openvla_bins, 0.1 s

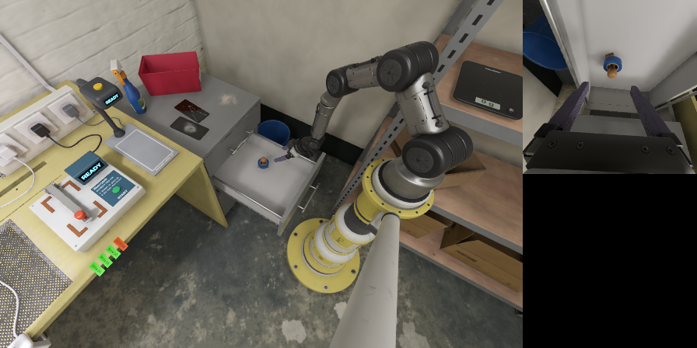R 94 -97 1085, -52 15 84, -51 74 -45, 76. Camera 1044, 0 -52 -86

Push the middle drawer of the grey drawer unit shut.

143 129 117 121 138 123 114
